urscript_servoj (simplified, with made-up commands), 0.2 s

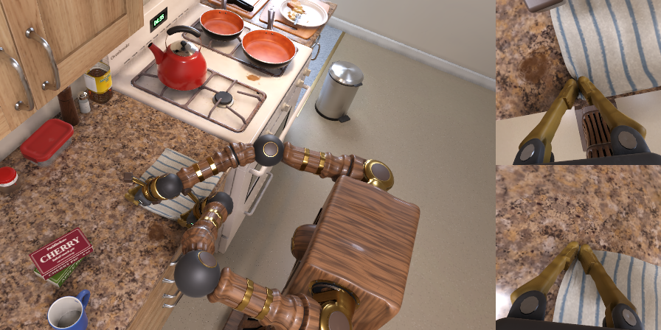R joints 100 -11 57 47 79 52 -110, 690 52 18, 66 -2 -75, 2 -100 4, 2. L joints 116 17 58 111 -110 -60 102, 502 48 18, 52 -3 -86, 1 -100 4, 2. Torso joints 365. Camera 210 629 1128, 15 -62 -77, -90 -41 16
right: servoj([1.7425, -0.1987, 1.0003, 0.8185, 1.3847, 0.9087, -1.9283])
right: rq_move(250)
left: servoj([2.0199, 0.3005, 1.0130, 1.9319, -1.9180, -1.0442, 1.7827])
left: rq_move(251)
set_torso([0.365])

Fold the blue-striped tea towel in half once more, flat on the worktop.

right: servoj([1.7939, -0.1284, 1.0382, 0.8930, 1.4250, 0.9149, -1.9552])
right: rq_move(255)
left: servoj([2.0090, 0.3162, 1.1094, 1.9182, -1.8736, -1.1288, 1.7232])
left: rq_move(255)
